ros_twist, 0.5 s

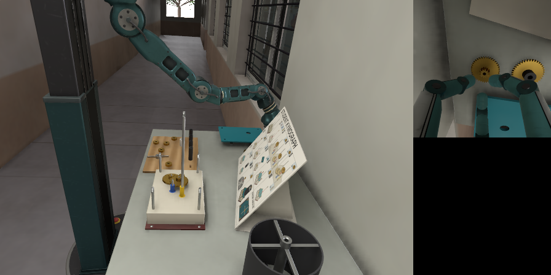R 672 63 63, 12 7 -99, -86 50 -7, 26, tips 0 -21 152, 18 11 152, -19 11 152. Base. Camera 201 -945 586, 15 88 -44, 99 -14 6

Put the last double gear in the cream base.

twist: {linear: {x: 0.000, y: -0.002, z: -0.073}, angular: {x: 0.00, y: 0.00, z: 0.00}}
gripper: {position: 0.026}
thumb: {thumb_x: 0.000, thumb_y: 0.000, thumb_z: 0.000}
index: {index_x: 0.000, index_y: 0.000, index_z: 0.000}
middle: {middle_x: 0.000, middle_y: 0.000, middle_z: 0.000}
cmd_vel: {linear: {x: 0.000, y: 0.000}, angular: {z: 0.000}}
